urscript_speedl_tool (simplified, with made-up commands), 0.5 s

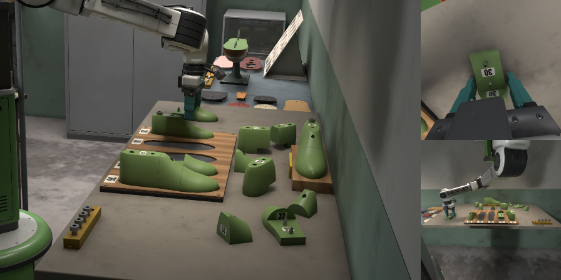R -28 549 1971, 0 100 0, 24 0 97, 63. Base. Camera 566, 2 31 95, 100 -5 0

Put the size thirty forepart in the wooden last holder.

speedl(in_tool([-0.001, -0.006, -0.023, 0.00, 0.00, 0.00]), a=5)
rq_move(128)
set_base([0.000, 0.000, 0.000])
